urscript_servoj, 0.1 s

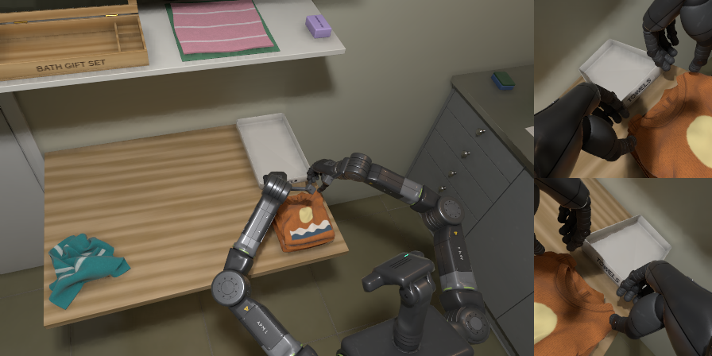R joints 124 23 -84 73 -102 70 -140, 707 -57 101, 2 9 -100, 97 25 4, 28, tips 15 25 125, 21 69 126, 4 68 125, -12 69 121, -28 71 110. L joints 113 26 -68 76 72 -74 28, 705 80 101, 5 -12 -99, -93 37 -9, 28, tips 15 -26 125, 21 -69 125, 4 -69 125, -13 -69 122, -27 -71 109. Torso joints 85. Base. Camera -48 537 1244, 56 -30 -77, -36 -93 9
servoj([2.1559, 0.4011, -1.4651, 1.2725, -1.7731, 1.2289, -2.4474]) # right
rq_move(181) # right
set_thumb([0.015, 0.025, 0.125]) # right
set_index([0.021, 0.069, 0.126]) # right
set_middle([0.004, 0.068, 0.125]) # right
set_ring([-0.012, 0.069, 0.121]) # right
set_little([-0.028, 0.071, 0.110]) # right
servoj([1.9785, 0.4600, -1.1784, 1.3231, 1.2614, -1.2983, 0.4919]) # left
rq_move(180) # left
set_thumb([0.015, -0.026, 0.125]) # left
set_index([0.021, -0.069, 0.125]) # left
set_middle([0.004, -0.069, 0.125]) # left
set_ring([-0.013, -0.069, 0.122]) # left
set_little([-0.027, -0.071, 0.109]) # left
set_torso([0.085])
set_base([0.000, 0.000, 0.0000])

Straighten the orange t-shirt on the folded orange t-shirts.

servoj([2.1564, 0.4026, -1.4649, 1.2737, -1.7735, 1.2286, -2.4471]) # right
rq_move(179) # right
set_middle([0.004, 0.069, 0.125]) # right
set_little([-0.027, 0.070, 0.110]) # right
servoj([1.9806, 0.4590, -1.1801, 1.3248, 1.2584, -1.3004, 0.4963]) # left
rq_move(179) # left
set_thumb([0.015, -0.025, 0.125]) # left
set_ring([-0.013, -0.068, 0.122]) # left
set_base([0.000, 0.000, 0.0001])
